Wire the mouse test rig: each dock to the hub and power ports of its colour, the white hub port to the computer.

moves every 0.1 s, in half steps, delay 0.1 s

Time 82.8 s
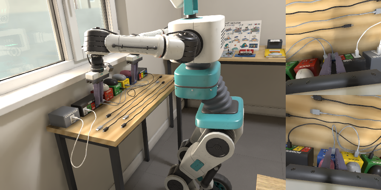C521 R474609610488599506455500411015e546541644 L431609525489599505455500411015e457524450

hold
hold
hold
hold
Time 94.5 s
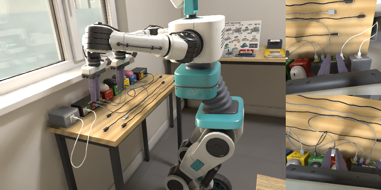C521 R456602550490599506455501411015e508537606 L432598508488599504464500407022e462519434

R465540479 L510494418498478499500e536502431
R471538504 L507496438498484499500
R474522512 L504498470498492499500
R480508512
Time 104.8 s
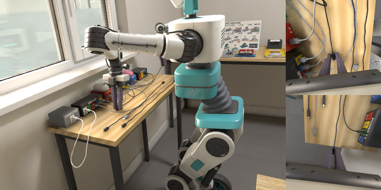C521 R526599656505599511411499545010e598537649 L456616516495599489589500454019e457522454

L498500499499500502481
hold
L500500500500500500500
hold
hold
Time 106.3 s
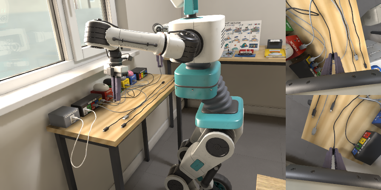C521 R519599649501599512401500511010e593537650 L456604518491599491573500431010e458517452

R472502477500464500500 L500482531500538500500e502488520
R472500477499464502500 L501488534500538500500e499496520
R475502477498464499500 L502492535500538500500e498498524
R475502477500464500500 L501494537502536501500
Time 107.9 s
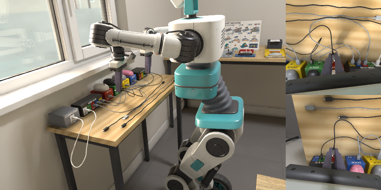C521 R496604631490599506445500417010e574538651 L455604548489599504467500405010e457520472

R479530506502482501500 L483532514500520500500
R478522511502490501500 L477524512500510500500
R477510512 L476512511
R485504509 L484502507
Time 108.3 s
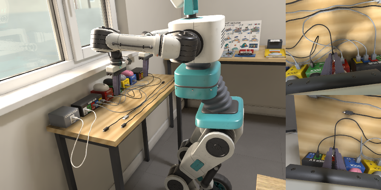C521 R492609632489599506456500410010e571540651 L451610551489599505455500410010e457525474

hold
hold
hold
L500500500
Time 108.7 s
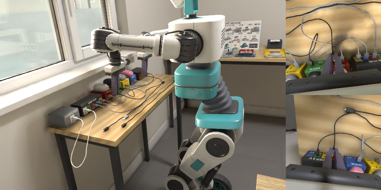C521 R490610633489599506455500411010e570541651 L450610552489599506456500410010e457525475

hold
hold
R497498500498500499500 L497502503500502500500
R492498501 L493504505
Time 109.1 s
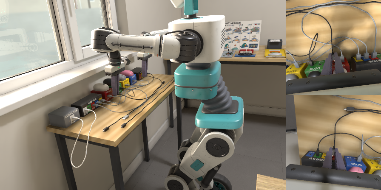C521 R490610633489599506455500411010e570541651 L450610552489599506456500410010e457525475

R490500502e490490500 L491504505
R491500505e493494499 L488502505
R485500509500502503500e493498499 L486500507500500503500
R482500509502502504500e491504498 L481500510502500504500
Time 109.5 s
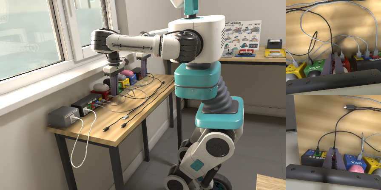C521 R488610634490599505455500411010e568540651 L448610553490599505455500411010e457526476

R486500507e496504499 L480500509
R488500505e500500500
Re500500500 L486504507
L486504507502500504500
hold
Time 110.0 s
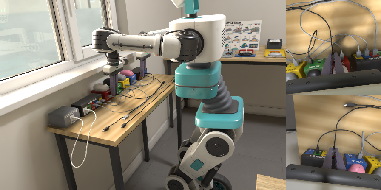C521 R488610634489599506455500411010e567540651 L447610553489599505455500411010e457526477

R488500505 L485504509
R481500510502500504500 L477504512505500504500
R473500514502500507500 L468504517505500507500
R469502516504500508500 L462504521506500508500
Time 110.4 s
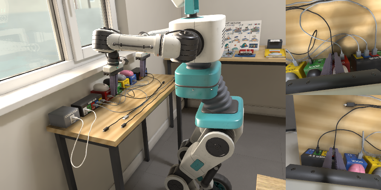C521 R487610634489599506455500411010e566540650 L447610553489599505455499411010e457526477

R466502516505500509500 L462504521505500509500
R465502518
R469502516 L464504519
R478500511502500507500 L475504515506500505500
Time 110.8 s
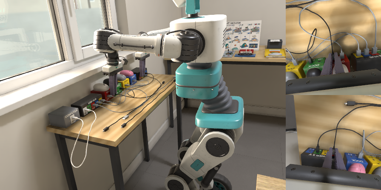C521 R486610635490599506455501411010e565540650 L446610554488599504455499411010e457527479

R488500505499500504500 L485502509506500502500
R496500502500502503500 L495502503504500501500e499494492
R501500498499502502500 L500502500502500501500e501490496
R501500498500500500500 L500502500
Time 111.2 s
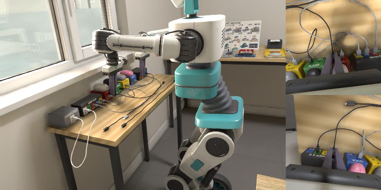C521 R486610635489599506455500411010e566541651 L446610554489599505455500411010e457526477

hold
hold
hold
L485502509502500504500
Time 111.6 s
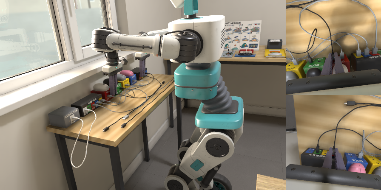C521 R486610635489599506455500411010e566541651 L446610554489599505455500411010e457525477

L469504516504500508500
L458504523507500511500
L450504526510500513500
L448506525
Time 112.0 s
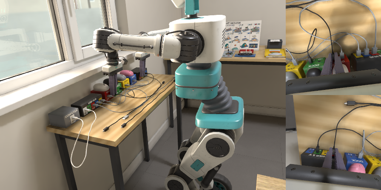C521 R487610635488599506455500411010e566541650 L446610554489599504455499411010e457526478

L459504521
L474502512506500508500
L491502505505500504500
L500500500504500501500
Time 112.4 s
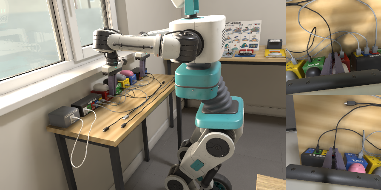C521 R487610635489599506455500411010e566541650 L445610554488599505455499411010e457526479

L507500498501500498500
L507500498
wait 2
R501500498500500500510 L508500496500500497510
R501500498500500500508 L508500496500500497508
hold
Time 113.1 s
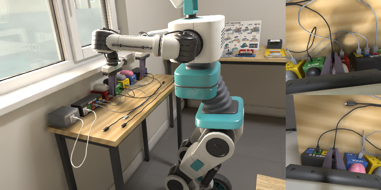C521 R487610635489599506455500411010e567541651 L445610554488599505455499411010e457526478

hold
hold
hold
R506484499500502500500 L504484498500498500500
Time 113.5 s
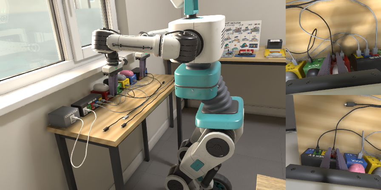C521 R487610634489599506455500411018e567541650 L446610554489599505455500411020e457526477

R514456496500508500500 L510456490500494500500e503468487
R522446495500516500500 L516444480500484500500
R532460495498528499500 L518456466500472500500
R538476498498536499507 L517474457501466498506
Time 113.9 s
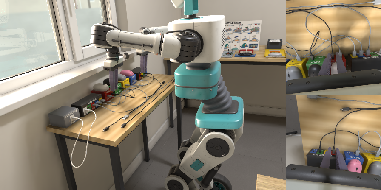C521 R490601633490599506447500415018e569538651 L449601551488599504463500407018e458521475

R541482497500538500500 L518482450500464500500
R545486498500538500500 L518488447498464499500
R547492500500536500500e534492502 L518494447498464499500
R545496498500536500500e533492501 L516498446498464499500
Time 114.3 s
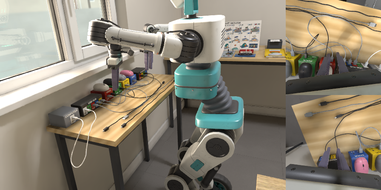C521 R499598633491599509427500431025e575537651 L452598541487599502486500401024e458517466

R547498497498538499500e534496497 L516500446500462500500
R548500498498538499500e533498498 L516500446500462500500
R547498500501536498500 L516498446498464499500
R547498500501536498500 L516498446498464499500
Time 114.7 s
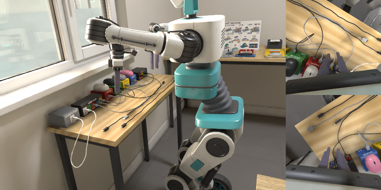C521 R510597633495599511410500457025e583536651 L456597528487599498517500402024e458515457

R547498500498538499500 L516498446500464500500e509490458
R547498500498538499500 L516498446500464500500e510490459
R548498498500538500500 L516498446498464499500e510494459
R547500497500536500500 L516500446498464499500e510498456
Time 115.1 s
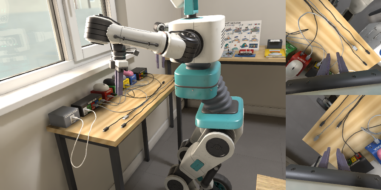C521 R520597633498599512401500484025e591536651 L460597516488599495543501410024e460513448

R545502498500536500500 L518500447500464500500e511500455
R545504498500538500500 L518500447500462500500e513500456
R548508498500538497500 L518504447498462499500e513502459
R547510497500536497500 L518510447498464499500e514506457
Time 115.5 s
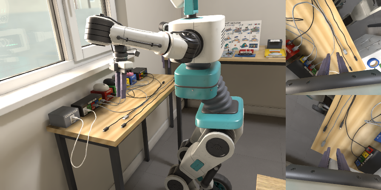C521 R531597632501599512401499513025e600536649 L464597505490599492567501426024e463513438

R544516497500536500500 L516516449500464500500
R541522497500538500500 L517522451500464500500
R535528498500538500500 L514530457498464499500
R525524497498528499500 L510528469498472499500
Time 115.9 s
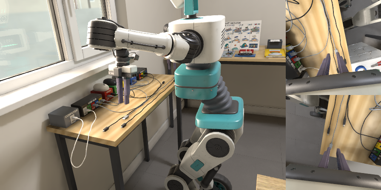C521 R540601632505599511408500540025e608536646 L467601494493599490585501447024e466516429

R511512499498514499500 L506514487
R503502500 L503502497500498500500
L500500500
hold
hold
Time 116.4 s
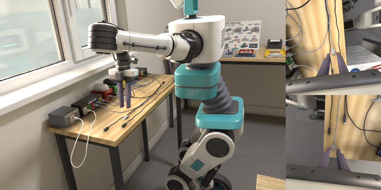C521 R542604632506599510413501549025e611536645 L469604491494599489589500455024e467518426

R500524503502498501500 L500524500500498500497
R500548503502496501500 L500546500
R502550501 L500550500500498500500
R502538501 L500540500e492512506
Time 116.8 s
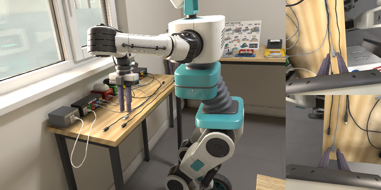C521 R542610632506599511412500547025e611536645 L469610491495599489590500456022e466520427

R500530500 L500530500e494506511
R500524500 L500522500
R500512500
R500504500 L500504500
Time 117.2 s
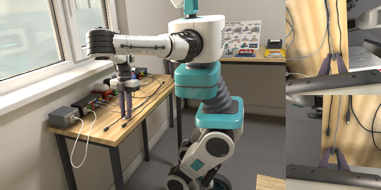C521 R543616632506599511412500547025e610536645 L468616491495599489590500456021e464522429

hold
R500500500500500500475 L500502500500500500479
hold
hold
L503504500
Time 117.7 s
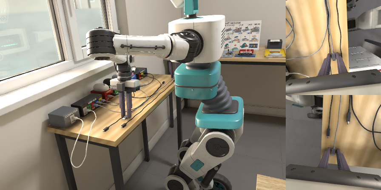C521 R543616632506599511412500547025e610536645 L468616491494599489590500456021e464522428

hold
hold
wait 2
R498464499500492500500 L503478500500506497500
R494430498500486500500 L501454498500514497500
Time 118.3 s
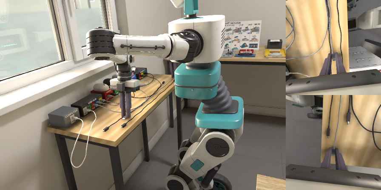C521 R543616632506599511412500547015e610536645 L468616491494599489590501456015e464522429

R480424484500476500500 L497448500500524500500
R463436467501468498500 L493458502500530500500
R446460453501464498500 L486466507500534500500
R435482444498464499500 L481470508500536500500
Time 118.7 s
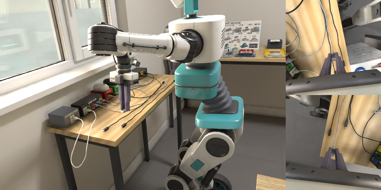C521 R538602629503599512405499532015e606536646 L468606491493599490582500442015e466519426

R430494440498464499500e396500523 L474476510500536500500e504496495
R429500439500464500500 L471482513500534500500e502490504
R429502439499464502500 L467488515500534500500
R430502440499464502500 L465492515500534500500
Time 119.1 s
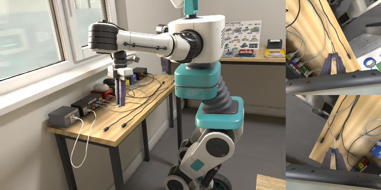C521 R524599616501599513400501505015e583536651 L463601493491599493563500423015e467517425

R430502440499464502500 L465496515500536500500
R429502439499464502500 L466498516500536500500
R430502440499464502500 L466500516500536500500
R430502440499464502500e411496473 L465502515502534501500
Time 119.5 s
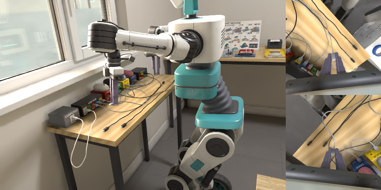C521 R510600604498599512402501481015e561537650 L456600496490599495543500410015e466517427

R430502440499464502500 L465502515502534501500
R430500440500464500500 L465502515502536501500
R431502439500464500500 L466502516500536500500
R431502439499464502500 L467504515500534500500e494500513
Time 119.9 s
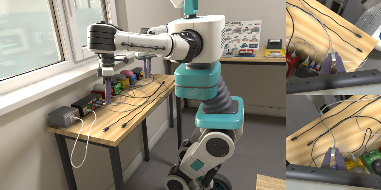C521 R495600591495599511411501455015e541537642 L448600499489599498518500402015e465518428

R430502440499464502500 L467506515499534502500e494498513
R430500440499464502500 L466506516500536503500e494504511
R430502440500464503500 L467510515502536501500e494508511
R430506440500464503500 L467512515500536500500
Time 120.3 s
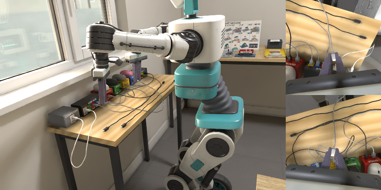C521 R478600576493599509429501430015e526537631 L440601503488599501488500401015e464519431

R431514446499464502500 L471518513500536500500
R436526458499468502500 L476522514502534501500
R451536481499476502500 L478528511502526501500
R467540502502486501500 L478530511500516500500
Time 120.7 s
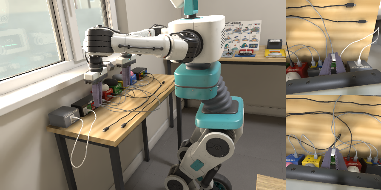C521 R464604564490599506449501414015e516538620 L434605506489599505462500407015e462522433

R474528512499494502500 L479522513500508500500
R477512512499498502500 L477510512
R485504509 L486504507
hold
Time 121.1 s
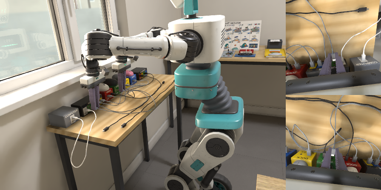C521 R457609565489599505456500410015e515541618 L429610509490599506455500411015e461524436

L500500500
hold
L497498500
R496498505 L493496502
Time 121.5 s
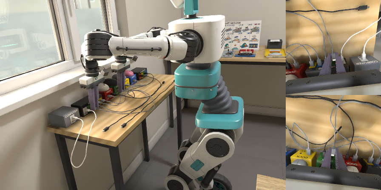C521 R456610565489599506456500410015e514541617 L428610509490599506455500410015e460524437

R494496508 L491494505499502502500
R492498506 L491496505
R491500505 L489498504
R486500507502502501500 L485500506502500501500
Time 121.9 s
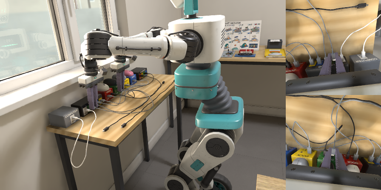C521 R456609566489599505456500410015e514541617 L427609510489599505455500411015e460524438

R482498509502502504500 L482500509502500504500
R485498509 L484500507
L486500507502498504500
hold
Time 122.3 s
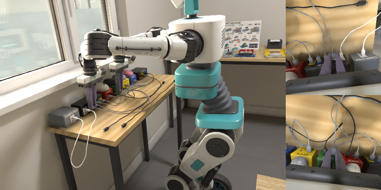C521 R454609567489599506455500411015e514541617 L425609510489599505455499411015e460525439

hold
R476500514503500505500 L473502514505500507500e498496509
R466500519504500508500 L461502520505500509500
R470500517 L465502518
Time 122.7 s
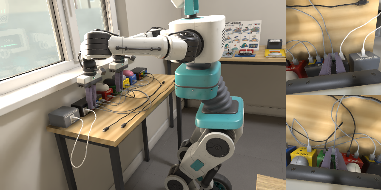C521 R453610568489599506455500410015e514541616 L424609511488599506455500411015e459524440

R472500516504502508500 L466502516
R481500510503502505500 L477500509505500507500
R491500505500502503500 L488500505503500503500
R499498502500502503500 L496500502502500501500
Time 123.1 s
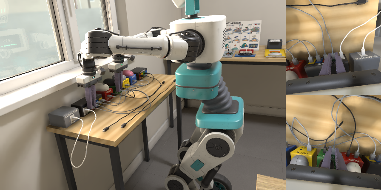C521 R453609568489599506456501410015e514541616 L424609511489599505455499411015e459524441

R503498500500502500500 L500500500502500501500
R504498501 L501500498
R504498501500500500500
hold
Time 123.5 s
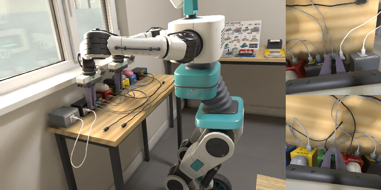C521 R453609568489599505455500411015e514541617 L424609511489599506455500411015e459524439

hold
hold
R506498499501500498510 L501500498500500500510
R506498499501500498507 L501500498498500499507
hold
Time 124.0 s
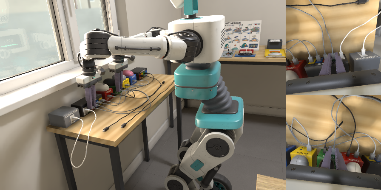C521 R453609568489599505455500410015e514541617 L424609511489599506455500411015e460524439

hold
hold
R500500500
R500498500500502500500 L501494498500498500500
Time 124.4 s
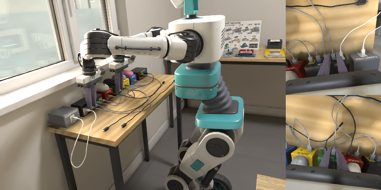C521 R454609568489599506455500410022e514541617 L425609511489599505455500411022e459524440

R508474496500508500500 L512466489500494500500
R519448495500514500500 L523438475502486501500
R532446503500524500503 L535440451502476501503e527472445
R541460510500534500500 L542458426500466500500e536480431
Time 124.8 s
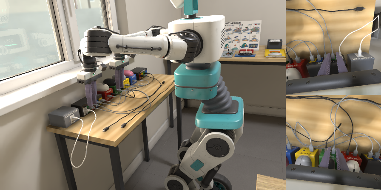C521 R455604567489599506450500413022e514538617 L427602508489599505460500408022e461521436

R547470515500538500500 L545476413498462499500e542496421
R550476518500538500500 L548486407498462499500e546506422
R550482521500536497500 L548488407498462499500
R552486522500536497500 L548488407500462497500
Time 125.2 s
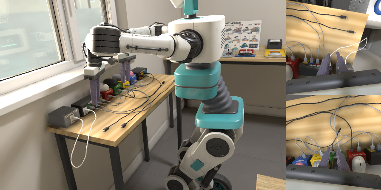C521 R464597570491599509432500427025e518535623 L435596493487599503482500402025e471520419

R552488522500538500500 L548490407500462497500
R553488520500538500500 L548490407498462499500
R553488520500538497500 L548488407498462499500
R553488523500538497500 L546488406498462499500
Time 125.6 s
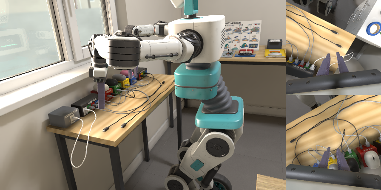C521 R476593575493599511412499452025e524533629 L447593471487599499514501401025e485527402

R553488523500538500500 L546490406498462499500
R552488522500538500500e532488527 L549490406497462497500
R553488520501536498500e535472524 L549488406497462497500e585566469
R553488520501536498500e536466522 L548488407498462499500e586566477
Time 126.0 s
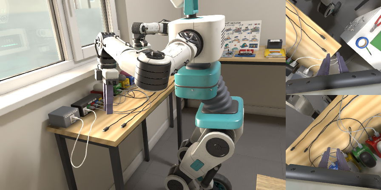C521 R488591580497599512402499479025e531532635 L458590450488599496541501409025e504539390

R553488520501538498500e536478522 L548490407498464499500e589548483
R549488519498536499500 L544490412497466497500e587522486
R531494513498522499500 L527494445497478497500e553506492
L509496479
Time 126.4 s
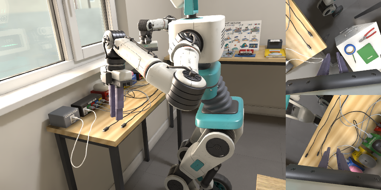C521 R498588584500599512400500503025e539527640 L467588433490599493562501421025e523550387

R499500502501500498500 L500500497
hold
R500500500 B498500501
B491500509
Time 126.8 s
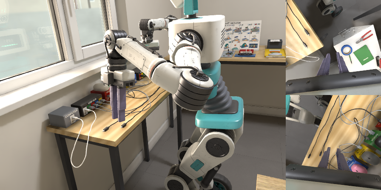C521 R501588585501599512400500510025e540527640 L469588429491599492567500426025e525550386

B479500523
L503500497 B464499539
R503498497 L504500495 B452498552
R503498497 L505498497 B444497561
